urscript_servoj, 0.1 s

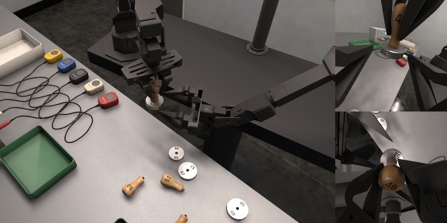R joints 48 23 67 0 91 167, 372 -117 214, -1 1 -100, 88 -48 -1, 27. L joints 58 34 98 163 45 13, 364 -93 175, 35 -94 1, -94 -35 1, 66. Camera 796 194 756, -54 -35 -76, -53 85 -1
servoj([0.8426, 0.3962, 1.1627, 0.0084, 1.5814, 2.9079]) # right
rq_move(151) # right
servoj([1.0115, 0.5957, 1.7171, 2.8499, 0.7796, 0.2187]) # left
rq_move(2) # left

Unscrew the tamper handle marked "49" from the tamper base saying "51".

rq_move(190) # right
servoj([1.0208, 0.6351, 1.6441, 2.8532, 0.7470, 0.2188]) # left
